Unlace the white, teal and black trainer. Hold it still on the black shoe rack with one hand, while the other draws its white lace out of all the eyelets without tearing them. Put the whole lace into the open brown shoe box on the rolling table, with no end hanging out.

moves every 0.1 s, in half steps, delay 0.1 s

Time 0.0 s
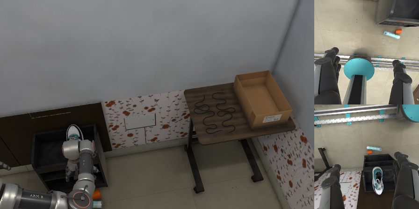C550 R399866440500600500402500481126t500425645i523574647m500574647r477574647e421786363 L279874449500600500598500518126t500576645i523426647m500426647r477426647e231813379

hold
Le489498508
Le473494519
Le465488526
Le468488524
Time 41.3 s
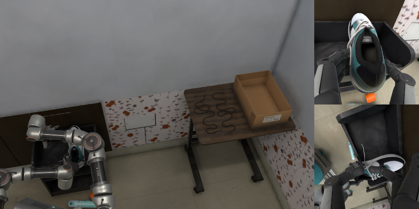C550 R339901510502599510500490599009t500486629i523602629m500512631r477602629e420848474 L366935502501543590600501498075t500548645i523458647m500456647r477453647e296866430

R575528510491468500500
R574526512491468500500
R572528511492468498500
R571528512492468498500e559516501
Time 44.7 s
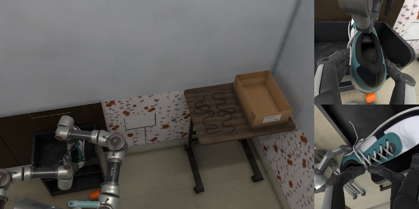C550 R367919514501600499531501595003t500489629i523602629m500510629r477602629e443857476 L366935502501543590600501498075t500548645i523458647m500456647r477452647e296866430

Rt500505499
Rt500501499m500498500
Rt500502497i500496504m500495498r500496504
Ri500494505r500494505
Rm500495499
Ri500494505r500494505
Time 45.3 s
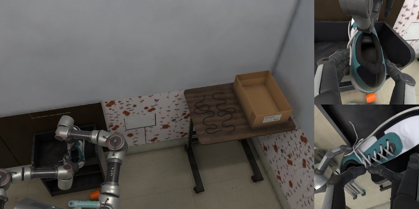C550 R367919514501600499531501595002t500490629i523598633m500510629r477598633e443857476 L366935502501543590600501498075t500548645i523458647m500456647r477452647e296866430

Ri500494505r500494505
Ri500493505r500493505
Ri500496503r500496503
hold
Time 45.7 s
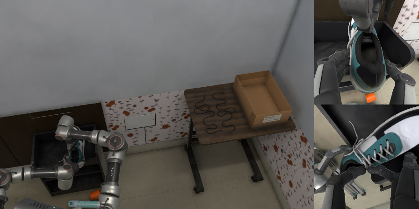C550 R367919514501600499531501595002t500490629i523591639m500510629r477591639e443857476 L366935502501543590600501498075t500548645i523458647m500456647r477452647e296866430

R503502499i500499501r500499501
R507500499i500499500r500499500
R509496500
R511496501i500501499r500501499
R514498503
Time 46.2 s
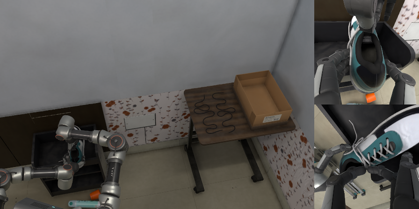C550 R368919514501600498531501595001t500490629i523588641m500509629r477588641e444857476 L366935502501543590600501498074t500548645i523458647m500456647r477453647e296866430

R513500505
R511500504t500503499
hold
hold
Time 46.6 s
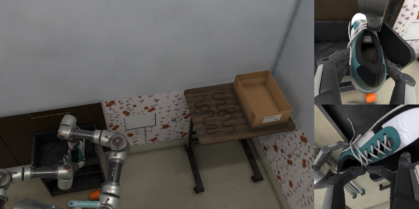C550 R371918515501600498531501595000t500490628i523587641m500508629r477587641e446858476 L366935502501543590600501498074t500548645i523458647m500456647r477453647e296866430

Rm500497499
Rm500496498
hold
Ri500503498r500503498
Rt500501499m500498499
Rt500498500i500509493m500502500r500509493
Rt500496500i500515488m500504501r500515488
Rt500496500
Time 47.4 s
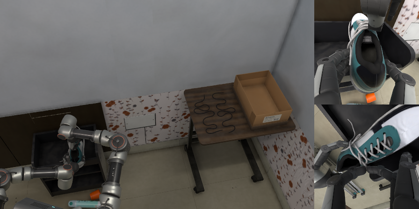C550 R371918515501600498531501595001t500490629i523589640m500508630r477589640e446857476 L366935502501543590600501498074t500548645i523458647m500456647r477453647e296866430

Ri500512490r500512490
hold
Ri500505495r500505495
Ri500503498r500503498
hold
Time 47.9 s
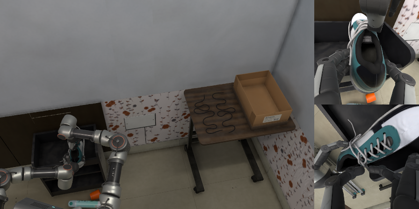C550 R371918515501600498531501595007t500487629i523599632m500512631r477599632e446857476 L366935502501543590600501498074t500548645i523458647m500456647r477453647e296866430

Ri500504496r500504496
R497500501500498500500i500502498r500502498
R492496498500488500500
R487492495500478500500e492490498
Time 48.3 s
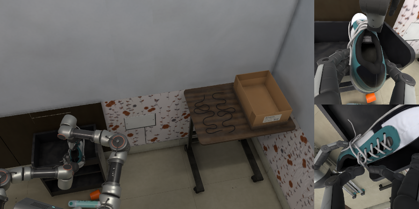C550 R370918515501600498529501596008t500487628i523602629m500512631r477602629e445857476 L366935502501543590600501498074t500548645i523458647m500456647r477453647e296866430

R485490494499472502500
R485492494499474502500
R490502497500484500500
R494510499500492500500
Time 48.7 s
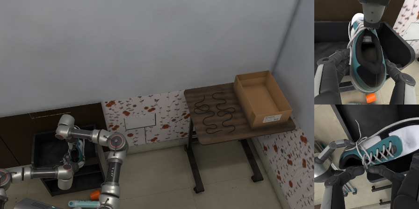C550 R367916514500600498512502599008t500487628i523602629m500512631r477602629e444856476 L366935502501543590600501498074t500548645i523458647m500456647r477453647e296866430

R498516499
R500516500
R500510500
hold
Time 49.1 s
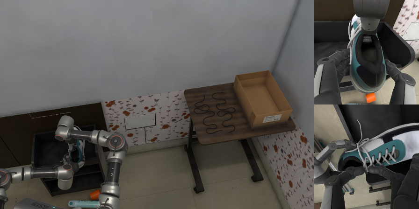C550 R367919513500600498508502600007t500487628i523602629m500511629r477602629e443858476 L366935502501543590600501498074t500548645i523458647m500456647r477453647e296866430

R503506499m500502502
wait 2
Rm500502503
Rt500505501m500497502
hold
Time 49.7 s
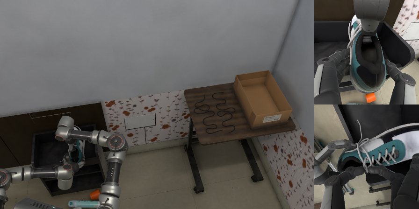C550 R367919513500600498508501600006t500487628i523602629m500511629r477602629e443858476 L366935502501543590600501498074t500548645i523458647m500456647r477453647e296866430

R500506500t500505500m500496501
Rt500505500m500501501
Rt500501499m500499500
Rt500503497i500497503m500496498r500497503
Ri500494505m500494497r500494505
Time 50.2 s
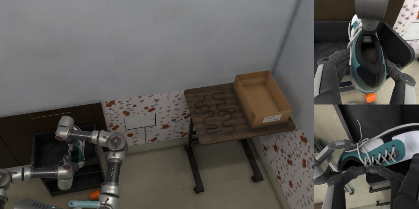C550 R367919513500600499508501600002t500490630i523602629m500510630r477602629e443858476 L366935502501543590600501498074t500548645i523458647m500456647r477453647e296866430

Ri500494505m500494498
Ri500494505r500494505
Ri500494505r500494505
Ri500493505r500493505
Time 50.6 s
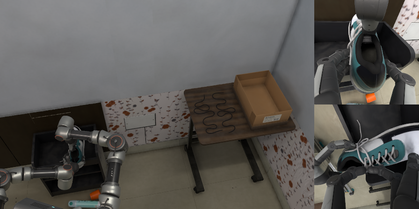C550 R367919513500600499509501600002t500490629i523596635m500509629r477596635e443858476 L366935502501543590600501498074t500548645i523458647m500456647r477453647e296866430

Ri500496503r500495503
Rr500498501
R503504499i500498501r500497502
R509500500i500498501r500495503
R515494502
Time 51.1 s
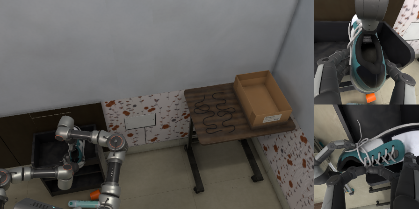C550 R367919513500600498508501600002t500490629i523591639m500509629r477590639e443858476 L366935502501543590600501498074t500548645i523458647m500456647r477453647e296866430

R518492505i500497502
R519492506i500496502r500497501
R521496507
R518500508r500497501
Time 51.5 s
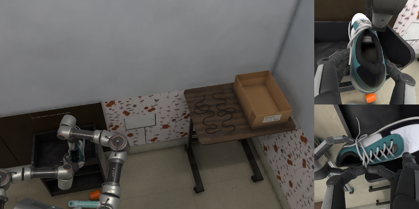C550 R370918514500600498509502600002t500490629i523587641m500509630r477585642e446858476 L366935502501543590600501498074t500548645i523458647m500456647r477453647e296866430

R510502506i500497501
hold
hold
Ri500499501
Rt500503498i500501500m500496498r500502500
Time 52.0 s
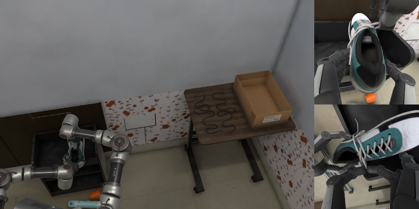C550 R373918515500600498509502600001t500490629i523583643m500508630r477582643e448858475 L366935502501543590600501498074t500548645i523458647m500456647r477453647e296866430

Rt500501499i500508495m500499499r500508496
Rt500498499i500513491m500502500r500513492
Rt500497500i500513491m500504501r500513491
Rt500497500i500511492r500513491
Rr500509492
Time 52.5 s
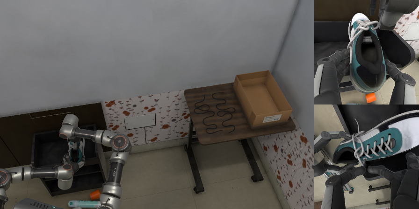C550 R373918515500600498509502600005t500488629i523595635m500511630r477595635e448858475 L366935502501543590600501498074t500548645i523458647m500456647r477453647e296866430

Ri500505497r500506495
Ri500504498
Ri500503498
hold
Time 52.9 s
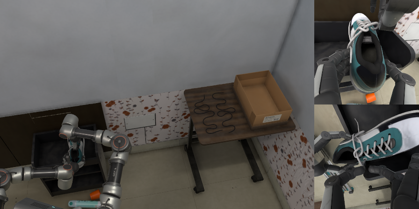C550 R373918515500600498509502600008t500486629i523602630m500512631r477603629e448858475 L366935502501543590600501498074t500548645i523458647m500456647r477453647e296866430

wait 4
R498486499500488500500
R495472497500476500500
R483474493500476500500
R473488487500482500500e478490502
